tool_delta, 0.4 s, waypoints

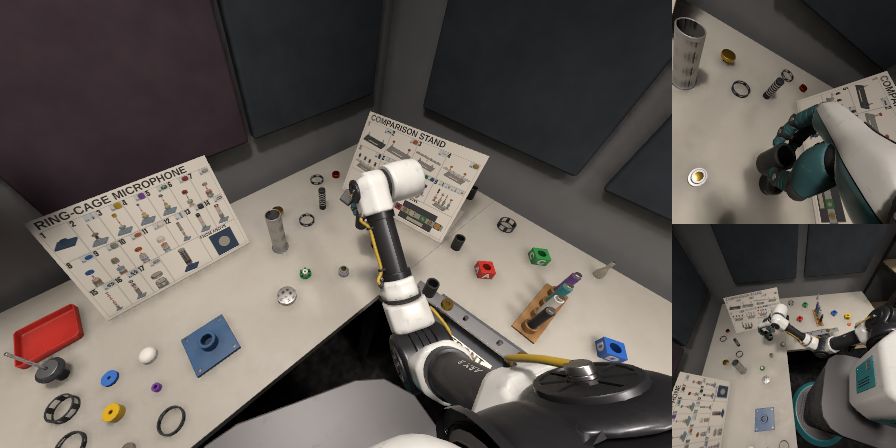R 68 533 505, -1 100 1, -37 -1 93, 23, tips 15 28 124, 25 66 125, 4 65 125, -10 43 56, -22 42 51. Base. Head -18 48. Camera 736, 0 75 67, 100 0 0

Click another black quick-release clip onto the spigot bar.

R445427499501500516485t503535485i496479492m501481492r500500500l500500500 B500500499
